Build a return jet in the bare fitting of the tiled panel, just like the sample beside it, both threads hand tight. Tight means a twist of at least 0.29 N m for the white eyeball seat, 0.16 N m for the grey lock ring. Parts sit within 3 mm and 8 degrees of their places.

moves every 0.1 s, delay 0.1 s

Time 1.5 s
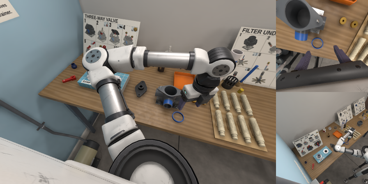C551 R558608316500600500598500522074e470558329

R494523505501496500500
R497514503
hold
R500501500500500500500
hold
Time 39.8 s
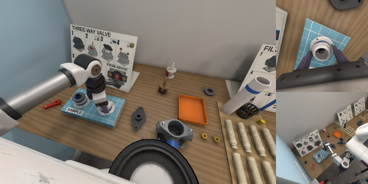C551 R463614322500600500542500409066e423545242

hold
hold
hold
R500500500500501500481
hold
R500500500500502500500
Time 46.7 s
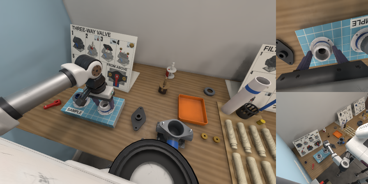C551 R463615322500600499401500515066e423546242

R500500500501442500500e500500499
R500500500501441501500e500501500
R500500500500441500500
R500500500500442500500e500500501
R500500500500442500500e499501500
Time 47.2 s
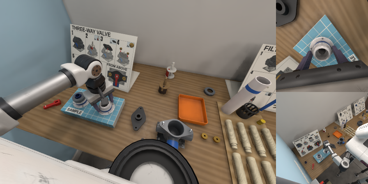C551 R463615322500600500437500423066e423546242

R500500500500442500500e499501500
R500500500500441500500e498504499
R500500500500441501500
R500500500501442500500e505489500
R500500500501446500500e501499500
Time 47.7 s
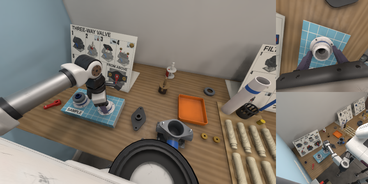C551 R463615322500600500534500406066e423546242

R500500500500465500500e496510500
R500500500500486500500
R500500500
R500500500500500500500
R500500500500500500481
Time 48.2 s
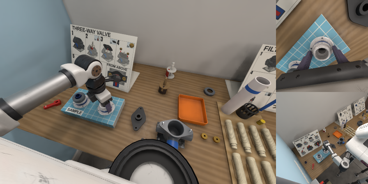C551 R463615322500600500569500427066e422547242

hold
R500500500500501500500
R500500500500502500500
R500500500500502500500
R500500500500502500500
R500500500500505500500
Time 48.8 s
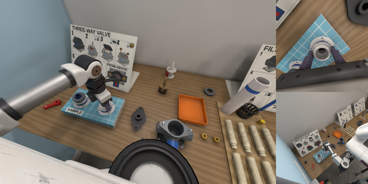C551 R463615322500600500568500426056e422547242

R500500500500522500500
R500500500499541500500
R500500500499553500500
R500500500499556500500
R500500499499558500500
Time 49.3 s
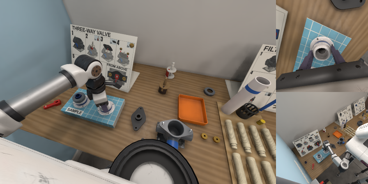C551 R463615322500600500534500406056e421551242

R500500499499558500500e495520502
R500500499499558500500
R500500499499558500500
R500500499499558500500
R500500499499558501500
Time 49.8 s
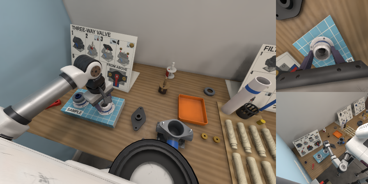C551 R463615322500600501431501428056e419561243

R500501499499559501500
R500501499499559501500
R499501498499558501500
R499500498499558501500e500502502
R499500499499558501500e500495500
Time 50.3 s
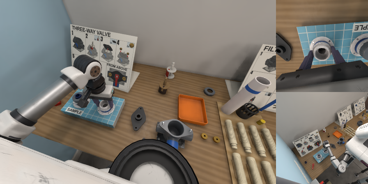C551 R463615322501600501402501522056e418568244

R499500499499558501500
R499501499499558501500
R499501499500558501500e500498499
R499500499500558501500e501489498
R499501499500556501500
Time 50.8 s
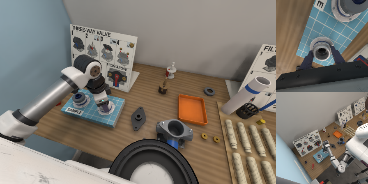C551 R463615322501600500468500595056e418569245

R499500499500543501500
R499500499500529501500
R499500499500521501500
R499500499500520501500
R499500499500520501500
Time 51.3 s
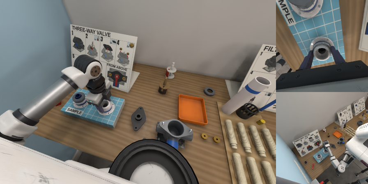C551 R463615322501600499533500595056e418569245

R499500499500519501500e500493497
R499500499500519501500e501485496
R499500499500519501500e501486496
R499500500500519501500
R499500500500519501500
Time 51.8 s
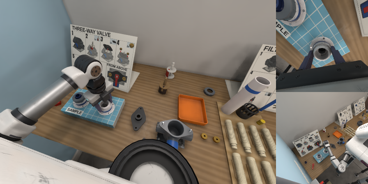C551 R463615322501600499563500578056e418567245

R499500500500520501500
R499500499500519500500
R500500500500496500500
hold
hold
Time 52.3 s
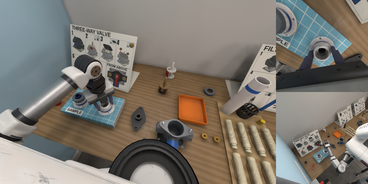C551 R463615322500600499581500558056e418568245

R500500500500498500500
hold
R500500500500500500500
R500500500500503500500
R500500500500506500500
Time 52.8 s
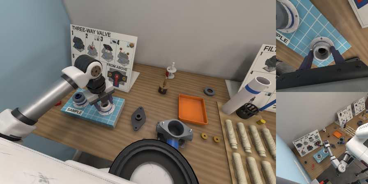C551 R463615322500600499577500563056e418567245

hold
R500500500500504500500
hold
hold
R500500500500501500514
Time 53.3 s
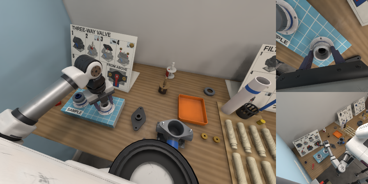C551 R463615322500600499580500560056e418567245

R500500500500501500510
hold
hold
hold
hold
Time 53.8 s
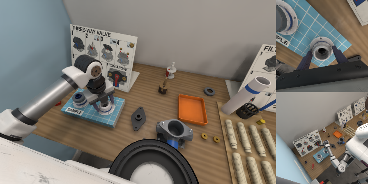C551 R463615322500600499581500559066e418567245

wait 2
R500486500
R499472501e503475499
R490464505500496500500e506462496
R479466511500491500500e506468497
R466474518500488500500e503483500
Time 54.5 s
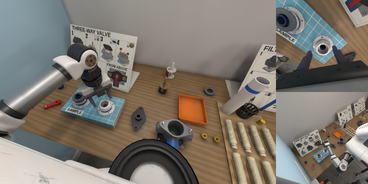C551 R461604323500600499578500562066e419559244

R457484523500487500500e501493505
R450493525500487500500e500498508
R449497526501487500500e500500511
R449499526501487500500e500500514
R449500526501487501500
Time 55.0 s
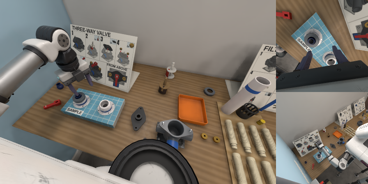C551 R438598335501600500562500578066e420555247

R448500526500487501500
R448500527500487501500
R449500527500487501500
R449501527501487501500
R449503527501486501500
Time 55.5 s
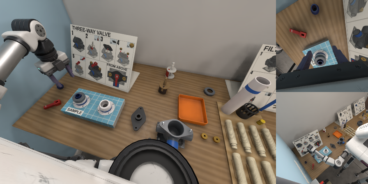C551 R412598348501600499543500590066e420555258

R450506526501487501500
R455512524501490501500
R461518520501494501500
R471523515500497501500
R481525510
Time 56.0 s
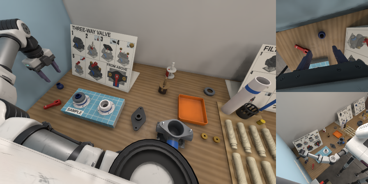C551 R389603360501600500527500596066e423557276

R491523505
R496518502
R499510501
hold
hold
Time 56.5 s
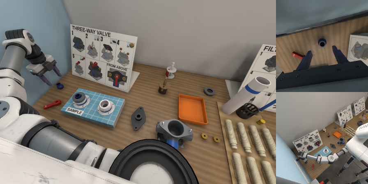C551 R385612362500600500527500596066e424562280

hold
R498510502500500500475
R495520503
R495524503
R496521502
R498515501
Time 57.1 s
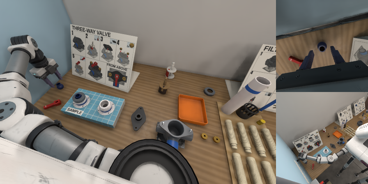C551 R384619363500600500527500596047e424565282

R500510501
R500505500
R500502500
hold
hold
R500500500501500500477
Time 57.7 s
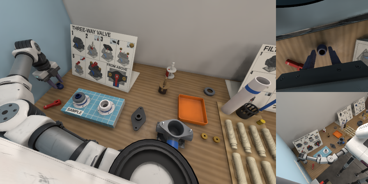C551 R383623363500600500527500596041e424568282

hold
hold
hold
hold
hold
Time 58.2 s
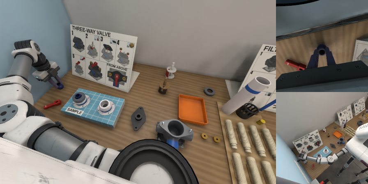C551 R383623363500600501527499596023e424568281

hold
R500500500500500500492
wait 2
R500491500
R501481500
R507468497
R515462492
R526461485
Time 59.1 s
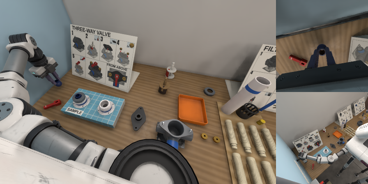C551 R385614362500600501527499596023e424564281

R536466480499500500500
R544473477
R547478475
R549484474
R550487474
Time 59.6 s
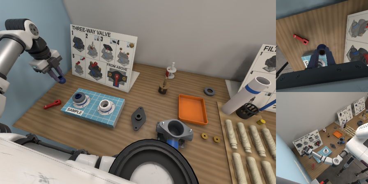C551 R403600353499600501527500596023e421555265

R550489474
R550490474
R551492474
R551494474
R551496473
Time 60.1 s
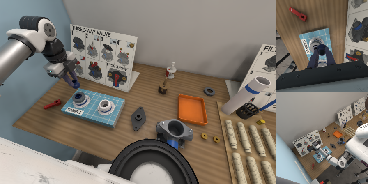C551 R431594339499600501526499596023e421551251

R551498473
R552502474
R550507475
R542515479
R532520484
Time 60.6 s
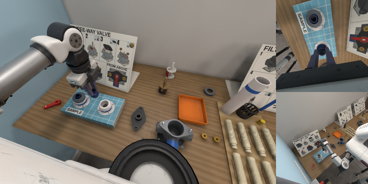C551 R456594325499600501527499596023e422548243

R519521491
R509518496
R503510499
hold
R500500500
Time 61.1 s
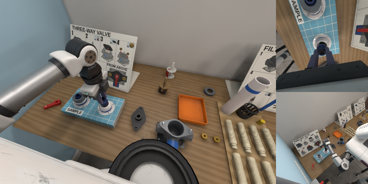C551 R463602322500600501527499596023e421551242

hold
R499501500
R499502501
R499504501
R499505501
R499506500e501498500
R500506500e501499501
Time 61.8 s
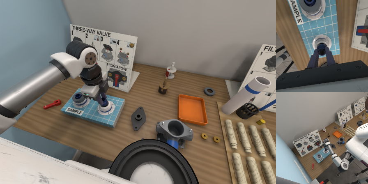C551 R463604322500600501527499596023e421552242

R500506500500500501500
R500506500
R499505500
R500505500
R500506500
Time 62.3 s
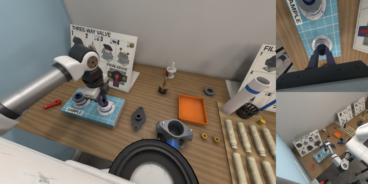C551 R463607322500600501527499596023e421552242

R500507500499500500500
R500506500
hold
R500500500
hold
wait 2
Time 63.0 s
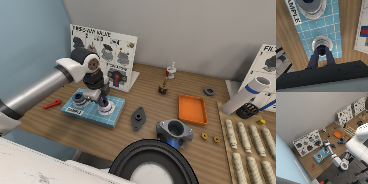C551 R463609322500600500527500596023e420553242

hold
hold
R500500500500500500540
R500500500500500500540
R500500500500500500540
R500500500500500500540
R500500500500500500534
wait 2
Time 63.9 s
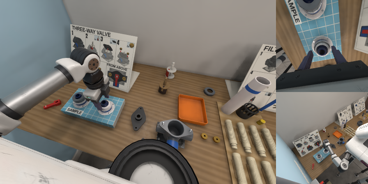C551 R463609322500600500527500596067e420553242

hold
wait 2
R500492500
R503485501500499500500
R518485504500494500500
R536490508500488500500
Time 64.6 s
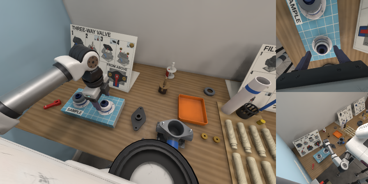C551 R463607322500600500527500596073e421551243

R549492511500483500500
R554492511500481500500e508483544
R555491511501481500500e508493550
R555491512501481499500e509503555
R555491512500481499500e514499556
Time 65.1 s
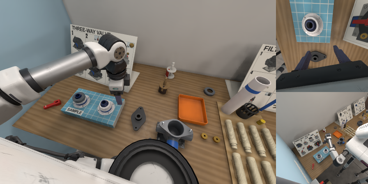C551 R486601327499600500499500600073e424543262

R555491512500481499500e519499557
R555490512501481500500e525494555
R555491512501480499500e528499554
R555491512500480499500e531503554
R555491511500481499500e536503552
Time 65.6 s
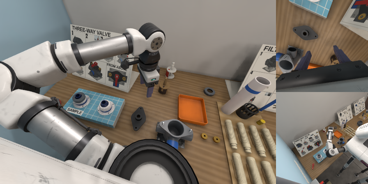C551 R514596334499600500465499594073e435542291

R555491511500481500500e540494545
R555491511501481500500e543496542
R554491512501481499500e545496537
R554491512500481499500e547499535
R554490512500481499500e549500532
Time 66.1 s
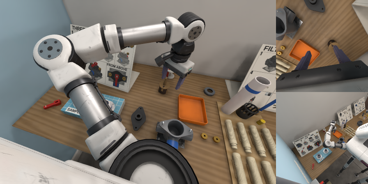C551 R542592340499600500436500577073e456541315

R555491511500481499500e551497527
R555494512501481499500e552494521
R555495512501481500500e553503521
R555499512501481500500e554507519
R555503512500481499500
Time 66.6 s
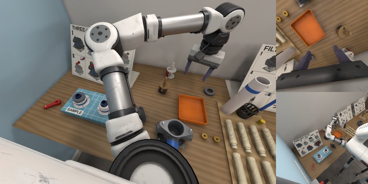C551 R570588346499600500414500551073e482540328

R554509512500481499500
R552515511501481499500
R548524511501481499500
R543532510501481499500
R532538508500484500500
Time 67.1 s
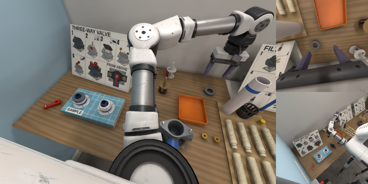C551 R597594352499600500402500519073e508542333

R522540506500489500500
R512537505501494499500
R507532503501498499500
R503524502
R501518501
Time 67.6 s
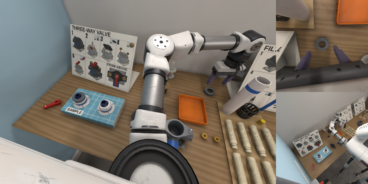C551 R607612354500600500400500502073e519551335

R500509500
hold
R500500500
hold
R500502500
R499510500
